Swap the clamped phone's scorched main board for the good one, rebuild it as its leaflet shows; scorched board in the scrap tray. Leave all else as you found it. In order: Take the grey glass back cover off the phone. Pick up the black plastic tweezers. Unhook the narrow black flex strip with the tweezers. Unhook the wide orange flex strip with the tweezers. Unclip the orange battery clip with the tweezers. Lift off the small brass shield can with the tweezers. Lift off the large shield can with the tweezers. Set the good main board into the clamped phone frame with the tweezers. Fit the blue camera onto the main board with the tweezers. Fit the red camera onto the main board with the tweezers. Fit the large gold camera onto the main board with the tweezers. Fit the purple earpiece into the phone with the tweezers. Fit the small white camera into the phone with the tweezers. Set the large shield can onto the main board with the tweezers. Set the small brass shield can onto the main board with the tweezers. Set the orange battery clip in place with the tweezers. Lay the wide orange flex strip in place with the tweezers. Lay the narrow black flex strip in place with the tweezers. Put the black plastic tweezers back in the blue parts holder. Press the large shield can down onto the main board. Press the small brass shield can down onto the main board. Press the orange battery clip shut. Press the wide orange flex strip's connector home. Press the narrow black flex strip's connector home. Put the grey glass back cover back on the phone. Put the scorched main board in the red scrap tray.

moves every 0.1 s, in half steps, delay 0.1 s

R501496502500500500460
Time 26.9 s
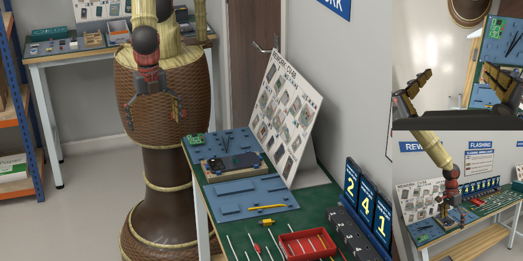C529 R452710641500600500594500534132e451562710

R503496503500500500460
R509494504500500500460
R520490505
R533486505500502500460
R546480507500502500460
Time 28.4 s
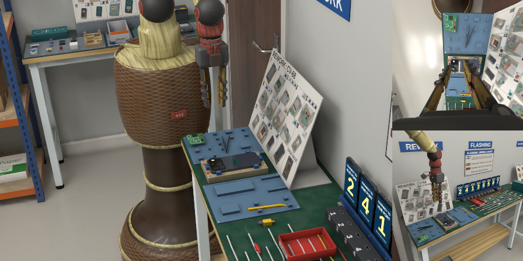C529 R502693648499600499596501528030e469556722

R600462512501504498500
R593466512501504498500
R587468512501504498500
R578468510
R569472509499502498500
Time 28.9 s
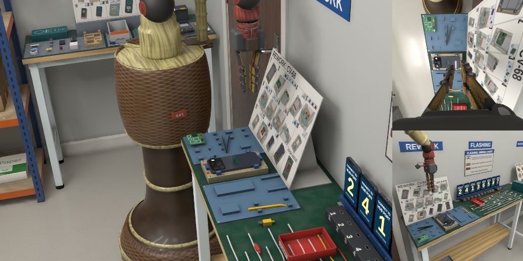C529 R528684651499600500597501524017e479557724

R559476508499502498500
R546480507
R533486505501502498500
R520488505
R509492502
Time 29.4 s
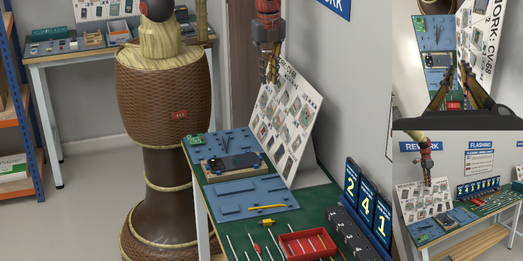C529 R542680653500600500597500522017e485558724

R501494502
hold
hold
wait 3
R494494502
hold
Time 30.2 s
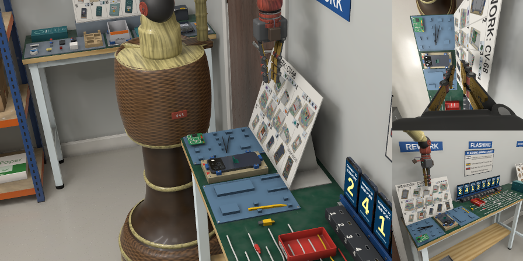C529 R543679653500600500597500522017e485558724

hold
hold
B500499500
B502491500
B504477500
B507463500
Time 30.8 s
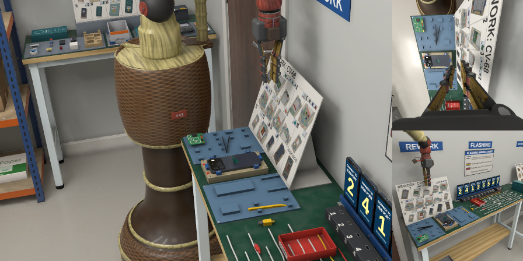C529 R542679653500600500597500522017e483558723

B509453500
B510448501
B509449501
B508456500
B505469500
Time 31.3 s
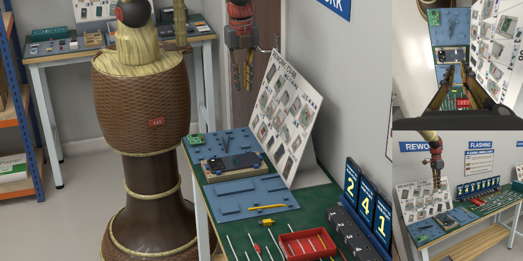C529 R519679639501600501597499523017e462558711

B502485500
hold
hold
hold
hold
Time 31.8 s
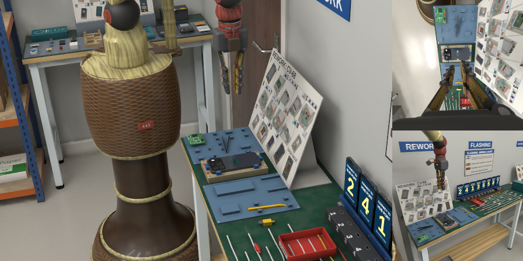C529 R514679636500600500597500523017e455558707

hold
hold
hold
hold
hold
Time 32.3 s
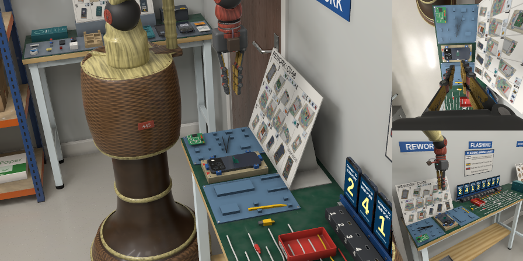C529 R513679636500600500597500523017e455558707

hold
R496500501
R496510501e506518492
R496522501e507532494
R497532503e505544494
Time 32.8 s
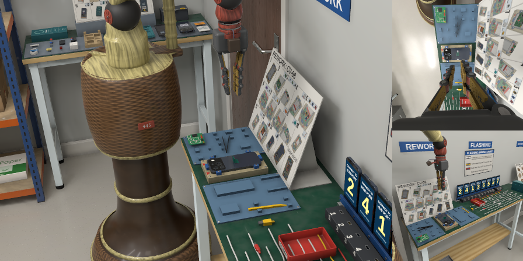C529 R513680636500600500597500523017e455559707

R498540501e507548494
R498548501e507550490
R496546501e507548490
R497540503e506546492
R497538503e507546494
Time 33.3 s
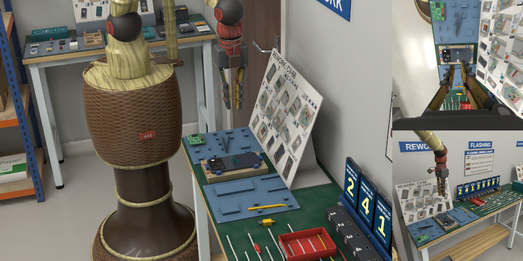C529 R513692636500600500597500523017e456570706

R497538503e506546492
R496536501e506546492
R498536501e506546492
R498536501e505546494
R498536501e505546494
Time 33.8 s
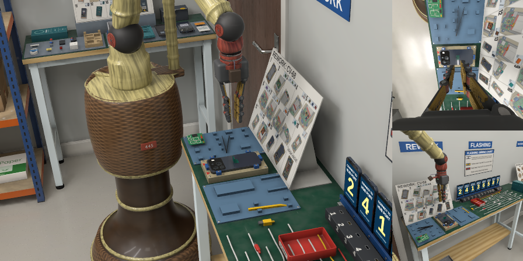C529 R513704636500600500597500523017e456581706

R496538501e505546494
R497538503e507546494
R497538503e507546494
R498536501e505544494
R498536501e506544492
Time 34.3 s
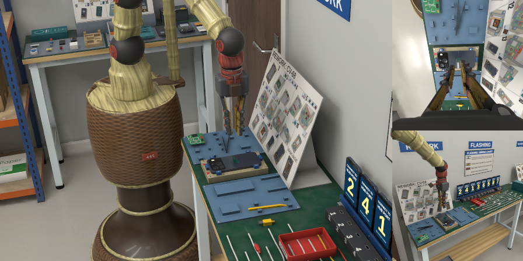C529 R513715636500600500597500523017e456592706

R498536501e506544492
R496536501e505544494
R496536501e505544494
R497530503e503542495
R499522502e501540498
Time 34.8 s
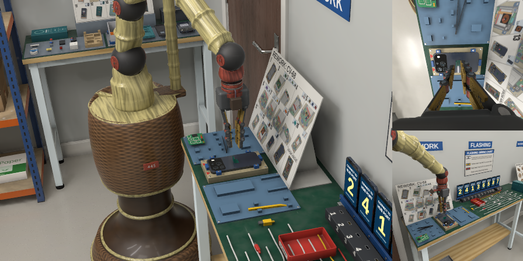C529 R513726636500600500597500523017e456603706

R498510501e503528497
hold
hold
hold
hold
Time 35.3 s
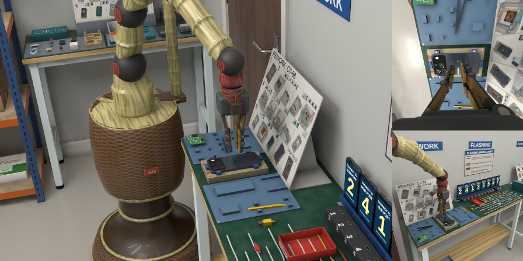C529 R513729636500600500597500523017e455608707

hold
hold
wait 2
R496508501
R496518499
R495522497500502500500
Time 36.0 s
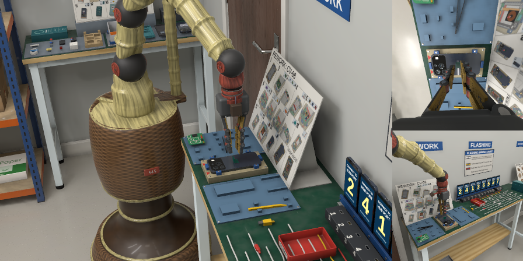C529 R513731636500600500597500523017e456608707

R494522495
R494522495
R495520497499502498500
R496512499
R496506501
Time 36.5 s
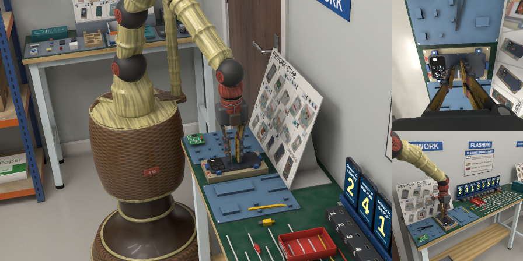C529 R512737634501600501598499521017e457611704

hold
hold
R499496502500500500483
hold
hold
hold
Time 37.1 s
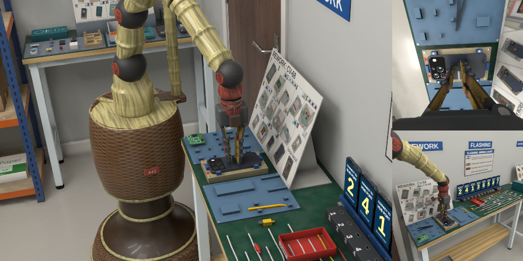C529 R512738634501600500598499521013e457611703

hold
hold
hold
hold
R498496501
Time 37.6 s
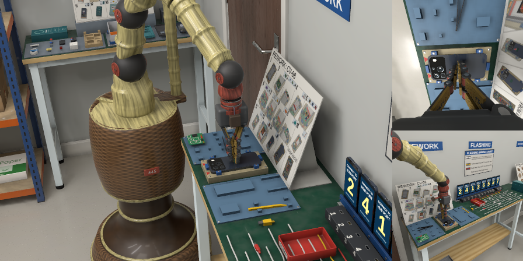C529 R512738634501600500598499521001e457611703

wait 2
R498494501
R498490501
R498488501
R498484501
R498488501
R498488501
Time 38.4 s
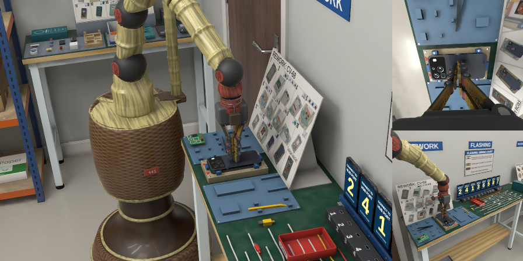C529 R512736634501600500598499521001e457610704

R498488499
R496488495
R496490478
R495492462
R495496441
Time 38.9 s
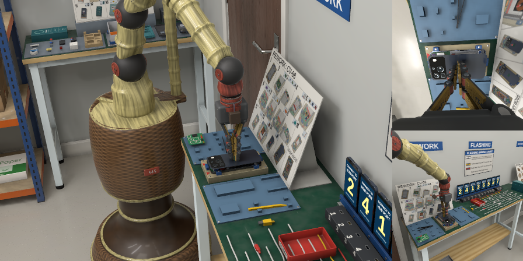C529 R512734631501600500598499521001e457610703

R493498427
R494498416
R494498414
R494510429
R495522447
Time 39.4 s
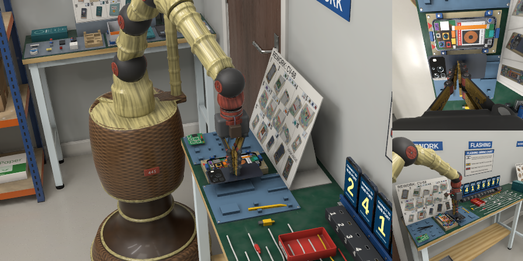C529 R511734610501600501598499521001e459618690

R497528474
R496528495
R497520503
R499508502498500499510
R498500501500500500507
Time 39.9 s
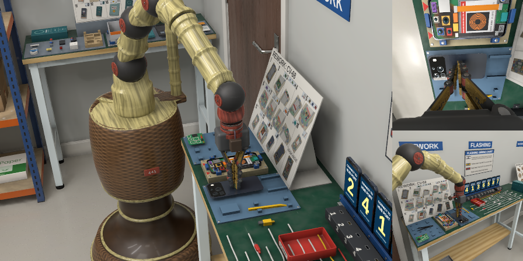C529 R511742605501600500598499521001e461624684

R498498501
hold
hold
hold
hold
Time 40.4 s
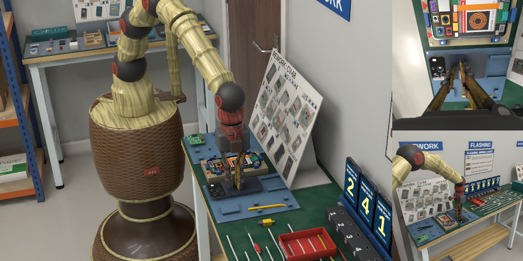C529 R511742605500600501598499521013e461624684

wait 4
R498490501
R497482503499500498506
R496466509499502498500
R496456522500504500500
R496460549500508500500
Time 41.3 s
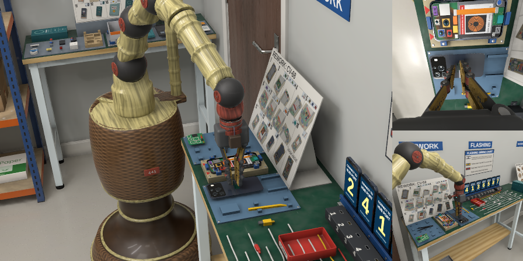C529 R511738606501600500598499520014e460622686

R494472579500512500500
R493484602500514500500
R492492613501514502500
R491496617501516502500
R491498619502518499500
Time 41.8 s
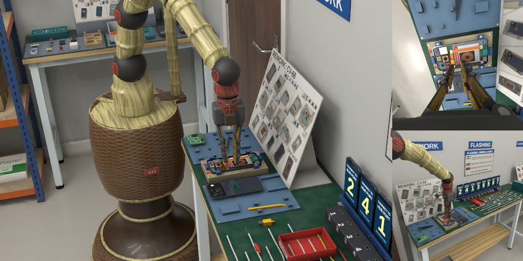C529 R509733630500600499600500508019e456611701

R491500619502516499500
R490502615502516499500
R493508602502514499500
R492516586502512501500
R495524562504510501500
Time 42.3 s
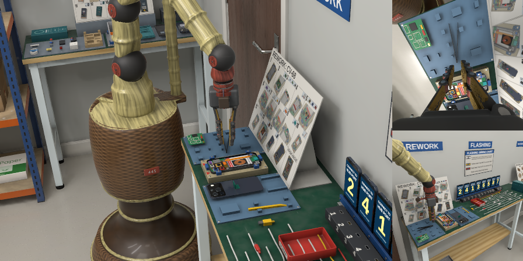C529 R507735662500600499600499492019e448602722

R495528541504508499500
R498522521
R496514509500502500500
R497506503500502500500
hold
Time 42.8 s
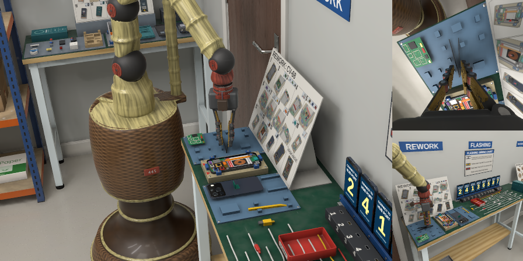C529 R507741668500600500599500488019e449603722

hold
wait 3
R499502502
R499510502
R499514502500498500500
R498512501
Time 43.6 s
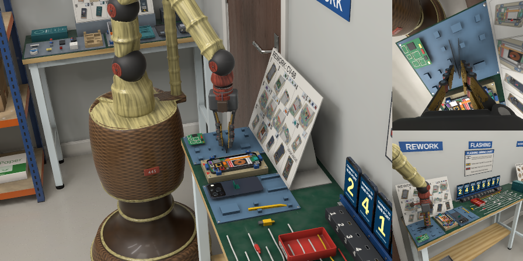C529 R507743668500600500599500488019e451604721

hold
hold
R499496502500500500491
R499498502500500500490
hold
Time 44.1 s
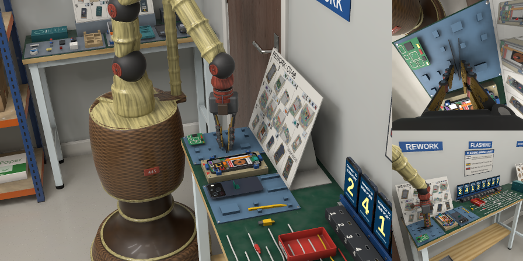C529 R507744668500600500599500489019e451604721

hold
hold
R498496501500500500497
hold
hold
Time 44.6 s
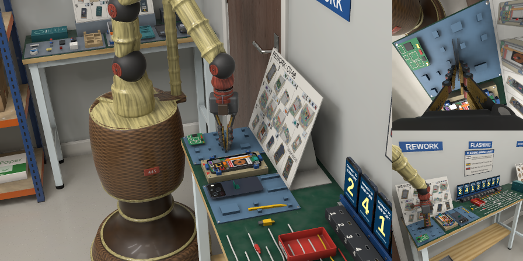C529 R507745668500600500599500489005e451604721

R498496501499500498506
hold
R496496501500500500500
hold
hold
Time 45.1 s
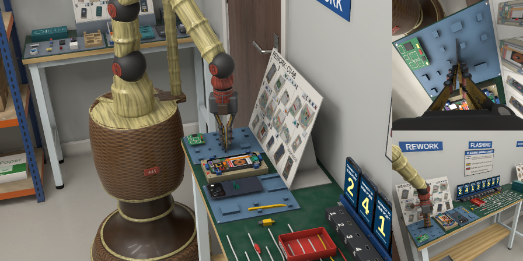C529 R507745668501600500599499489002e451604721

hold
hold
R498496501500500500497
hold
hold
hold
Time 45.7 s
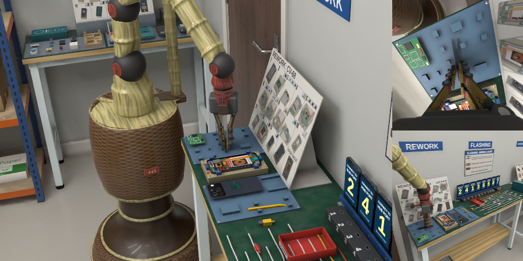C529 R507744668500600500599500489008e451604721

R499492502
R498488501500500500505
R500482494
R504480484
R508486471
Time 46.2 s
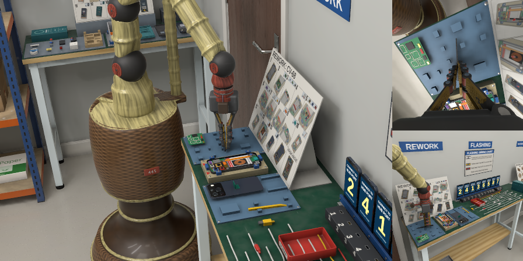C529 R507743667500600500599500489002e451604721

R510496464
R509508472
R503516489
R498514501
R499506502499500498515
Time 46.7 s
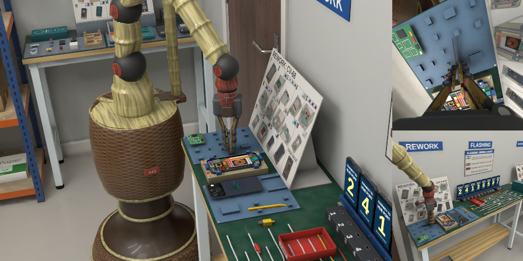C529 R510743660500600501599500489007e454606717

hold
R496498501
hold
hold
R498498501
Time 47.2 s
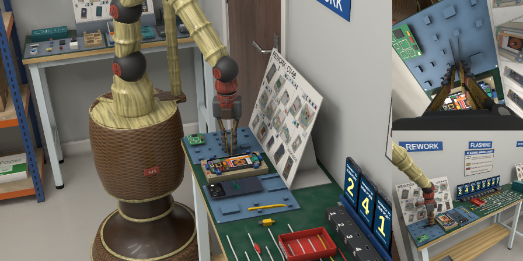C529 R510745660501600500599499489014e454606716

R499498502
R498496509
R497494520
R497494524
R497494524
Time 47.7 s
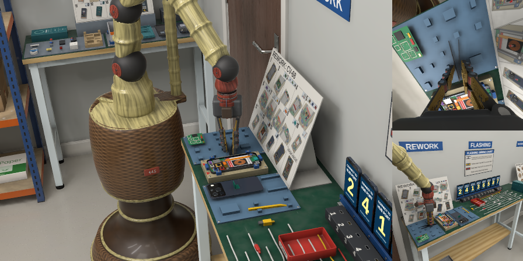C529 R510744662501600500599499489021e453606717

R498496521
R498496521
hold
R499496504
hold
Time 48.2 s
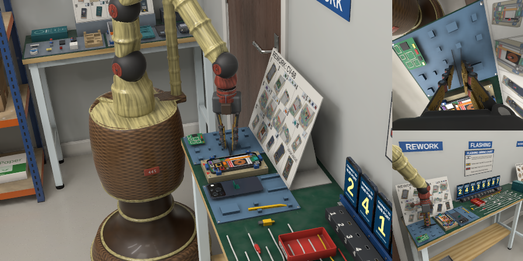C529 R510744667501600500599499489022e452605720

hold
hold
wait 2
R499498504498502501500
R500498506498506501488
hold
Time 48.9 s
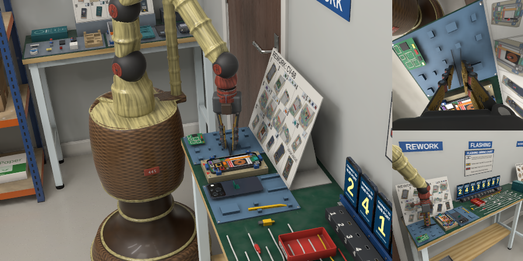C529 R510744668500600500599500488022e453605720

hold
hold
hold
hold
hold
hold
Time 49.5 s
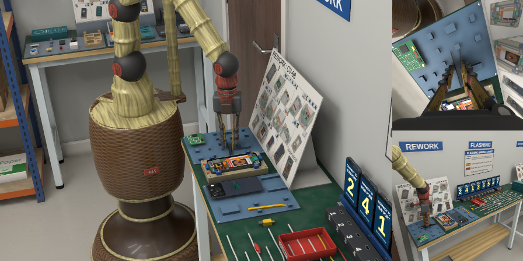C529 R510744668500600500599500486021e453605721

hold
hold
hold
R498500501
R498502501
hold
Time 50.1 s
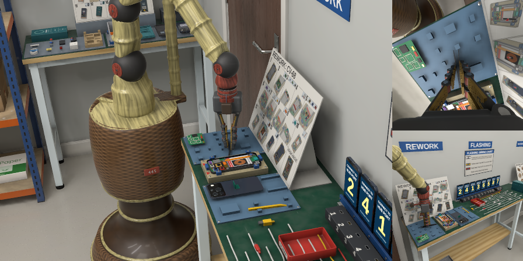C529 R510745668500600500599500486010e453605721

hold
R498492501
R498484501500498500500
R502470499498492499500
R505462494496482499500
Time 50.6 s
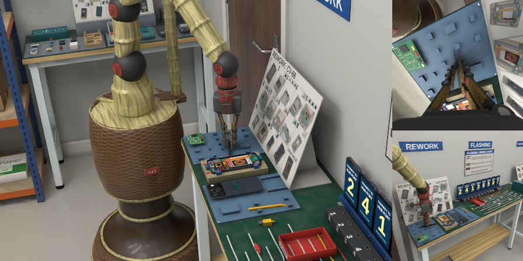C529 R510744668500600500599500487010e452604721

R509460483492468500500
R513464467487456500500
R518470455484448496500
R517474451482442495500
R514480450484440494500
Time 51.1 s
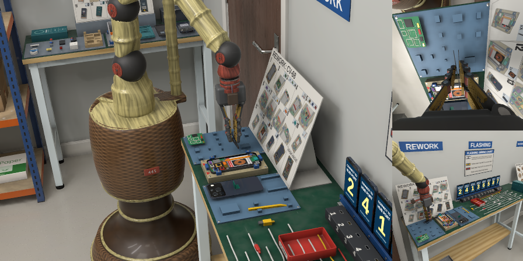C529 R514735661503600491598499519010e450602723

R513482450483440492500
R511486453485440490500
R510488455486440487500
R506490457487440485500
R502490458487440485500
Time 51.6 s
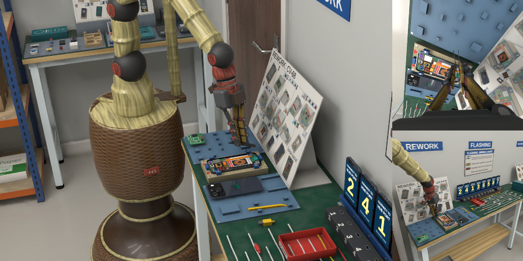C529 R518731647521596483568498573010e446602720

R499490461489442484500
R498490463491444484500
R495490462493444483500
R493492460495442483500
R493494460497446484500
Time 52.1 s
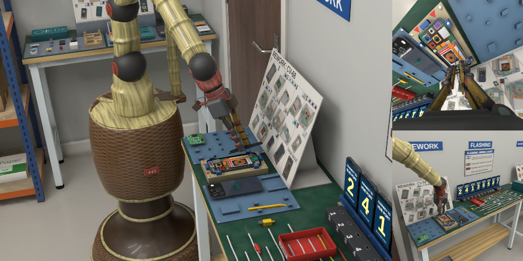C529 R518730637540591491526498596010e444605714

R492498467500454485500
R491502476499462488500
R491506484499472490500
R494506493500482494500
R496506499499490498500
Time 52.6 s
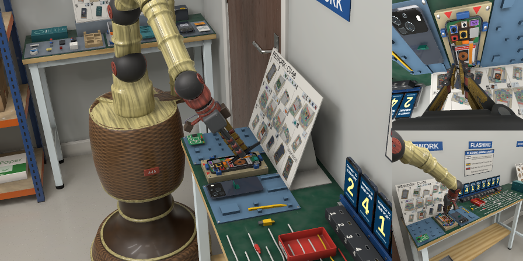C529 R517731628551585510485498599010e444613700

hold
hold
hold
hold
hold
R498504501501500498500
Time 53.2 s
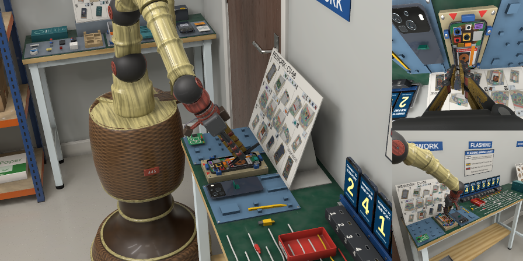C529 R516731628551585511482499598010e444613699

R499508502
R496508501
R496502501
R496500501
R498498501
